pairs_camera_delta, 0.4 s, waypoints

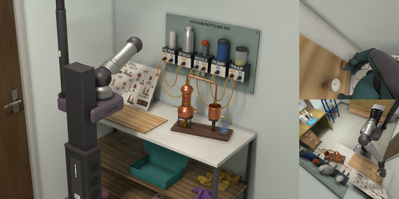R -309 -34 3205, 26 80 54, -55 -34 76, 48, tips 15 15 124, 23 78 125, 6 78 125, -10 40 66, -21 39 60. Base. Camera 1354, 1 -92 -40

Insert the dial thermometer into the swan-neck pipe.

position x=+2 y=+2 z=+0 rotation rx=+0.1 ry=+0.0 rz=+0.1 grip=+1 thumb thumb_x=+0 thumb_y=+0 thumb_z=+0 index index_x=+1 index_y=+0 index_z=+1 middle middle_x=+0 middle_y=+1 middle_z=+0 ring ring_x=+0 ring_y=+1 ring_z=-1 little little_x=+0 little_y=+0 little_z=+0 | base forward=+0 left=+0 turn_left=+0.0
